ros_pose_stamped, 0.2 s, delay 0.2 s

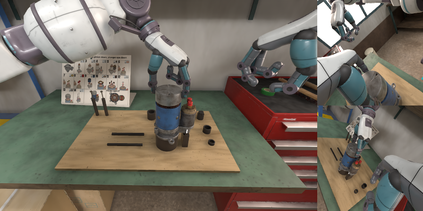R 569 -240 298, 0 0 -100, 85 53 0, 12, tips 24 36 134, 26 81 136, 9 54 93. L 663 -23 245, 0 0 -100, 34 94 0, 53, tips 22 -8 153, 21 -106 154, 9 -56 78. Base. Camera 257 2 436, 86 2 -52, 2 -100 0
right_pose: {position: {x: 0.5687, y: -0.2402, z: 0.2981}, orientation: {x: 0.483, y: 0.876, z: 0.001, w: 0.001}}
right_gripper: {position: 0.0117}
right_thumb: {thumb_x: 0.0243, thumb_y: 0.0355, thumb_z: 0.1335}
right_index: {index_x: 0.0260, index_y: 0.0813, index_z: 0.1357}
right_middle: {middle_x: 0.0088, middle_y: 0.0541, middle_z: 0.0929}
left_pose: {position: {x: 0.6635, y: -0.0229, z: 0.2450}, orientation: {x: -0.173, y: -0.985, z: 0.001, w: 0.000}}
left_gripper: {position: 0.0526}
left_thumb: {thumb_x: 0.0219, thumb_y: -0.0081, thumb_z: 0.1534}
left_index: {index_x: 0.0212, index_y: -0.1060, index_z: 0.1544}
left_middle: {middle_x: 0.0088, middle_y: -0.0561, middle_z: 0.0782}
base: {forward: 0.0000, left: 0.0000, turn_left: 0.000}

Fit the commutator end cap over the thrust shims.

right_gripper: {position: 0.0119}
right_thumb: {thumb_x: 0.0243, thumb_y: 0.0351, thumb_z: 0.1333}
right_middle: {middle_x: 0.0088, middle_y: 0.0541, middle_z: 0.0930}
left_pose: {position: {x: 0.6636, y: -0.0229, z: 0.2355}, orientation: {x: -0.173, y: -0.985, z: 0.000, w: 0.000}}
left_gripper: {position: 0.0376}
left_thumb: {thumb_x: 0.0240, thumb_y: -0.0477, thumb_z: 0.1475}
left_index: {index_x: 0.0257, index_y: -0.0671, index_z: 0.1485}
left_middle: {middle_x: 0.0088, middle_y: -0.0561, middle_z: 0.0781}
base: {forward: -0.0001, left: 0.0000, turn_left: 0.000}
